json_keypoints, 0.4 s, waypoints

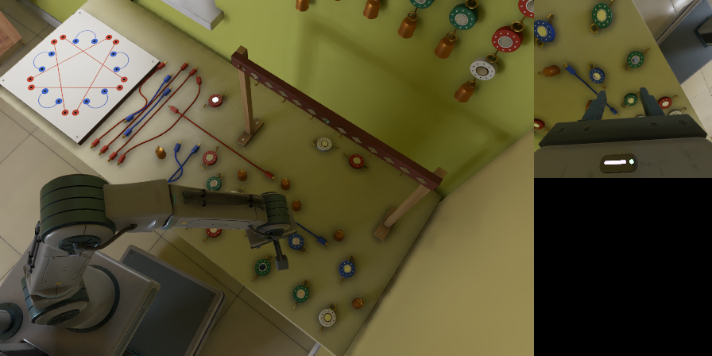R 388 -354 128, 0 1 -100, -73 69 1, 59. Base. Camera 188 -454 1131, 32 17 -93, 45 -90 -1
{"arm": {"points": [388.1, -354.7, 247.7, 416.2, -380.9, 127.4, 359.0, -326.7, 128.1]}, "base": [0.0, 0.0, 0.000]}

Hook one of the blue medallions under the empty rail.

{"arm": {"points": [436.8, -411.2, 173.4, 472.7, -425.4, 53.2, 399.9, -394.9, 53.7]}, "base": [-0.1, 0.0, 0.000]}
